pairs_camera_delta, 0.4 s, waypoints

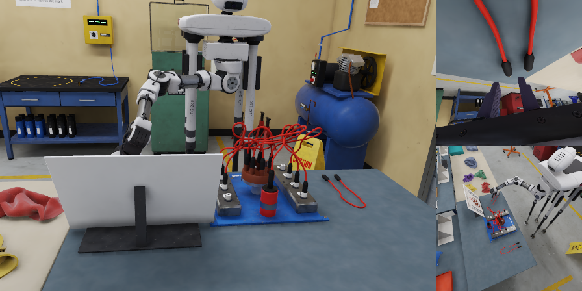R -392 99 1337, -55 58 60, -58 26 -78, 32. Base. Camera 605, 4 -94 -33

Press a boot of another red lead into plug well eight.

position x=-5 y=+26 z=+11 rotation rx=+0.4 ry=+1.6 rz=+1.6 | base forward=+0 left=+0 turn_left=+0.0
